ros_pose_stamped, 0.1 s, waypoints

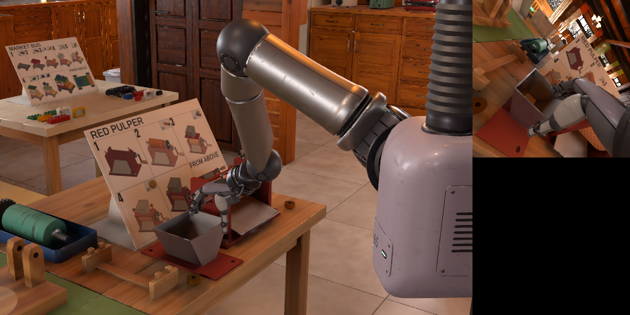R 356 -485 112, 17 -14 -98, 75 -63 22, 76, tips 13 -5 105, 18 84 105, 3 84 105, -10 84 102. Base. Camera 351 727 656, -4 -95 -32, -100 4 1
pose: {position: {x: 0.3560, y: -0.4855, z: 0.1121}, orientation: {x: 0.900, y: 0.421, z: 0.046, w: 0.099}}
gripper: {position: 0.0765}
thumb: {thumb_x: 0.0127, thumb_y: -0.0052, thumb_z: 0.1045}
index: {index_x: 0.0178, index_y: 0.0839, index_z: 0.1053}
middle: {middle_x: 0.0035, middle_y: 0.0839, middle_z: 0.1054}
ring: {ring_x: -0.0103, ring_y: 0.0840, ring_z: 0.1024}
base: {forward: 0.0000, left: 0.0000, turn_left: 0.000}

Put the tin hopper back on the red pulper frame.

pose: {position: {x: 0.3556, y: -0.4853, z: 0.1077}, orientation: {x: 0.900, y: 0.422, z: 0.045, w: 0.101}}
gripper: {position: 0.0764}
thumb: {thumb_x: 0.0126, thumb_y: -0.0060, thumb_z: 0.1047}
index: {index_x: 0.0179, index_y: 0.0839, index_z: 0.1053}
middle: {middle_x: 0.0034, middle_y: 0.0841, middle_z: 0.1056}
ring: {ring_x: -0.0100, ring_y: 0.0842, ring_z: 0.1024}
base: {forward: -0.0001, left: 0.0004, turn_left: 0.000}
